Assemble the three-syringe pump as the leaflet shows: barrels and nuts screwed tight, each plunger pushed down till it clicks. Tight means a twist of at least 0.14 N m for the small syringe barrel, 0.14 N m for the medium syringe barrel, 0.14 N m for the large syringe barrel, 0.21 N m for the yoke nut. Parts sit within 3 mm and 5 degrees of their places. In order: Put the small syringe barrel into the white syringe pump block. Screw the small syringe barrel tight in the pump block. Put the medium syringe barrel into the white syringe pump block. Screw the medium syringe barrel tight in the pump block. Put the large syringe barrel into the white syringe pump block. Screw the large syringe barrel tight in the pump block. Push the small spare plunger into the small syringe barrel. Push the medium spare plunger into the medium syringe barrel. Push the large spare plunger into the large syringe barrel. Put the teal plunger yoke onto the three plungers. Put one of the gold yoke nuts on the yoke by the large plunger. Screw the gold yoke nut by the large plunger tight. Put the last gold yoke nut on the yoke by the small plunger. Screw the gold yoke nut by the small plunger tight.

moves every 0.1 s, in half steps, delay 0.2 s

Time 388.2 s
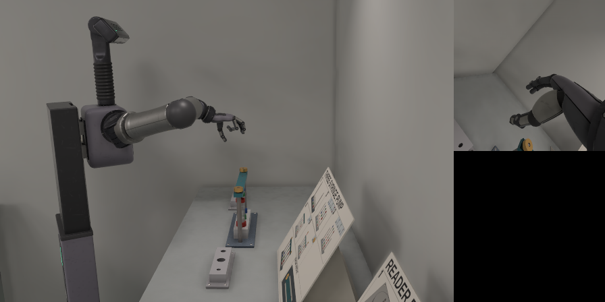C512 R504575681536591518591461512059t513503604i520575605m506575605r492533555e465541594

R500500503
hold
hold
hold
R499500502
done
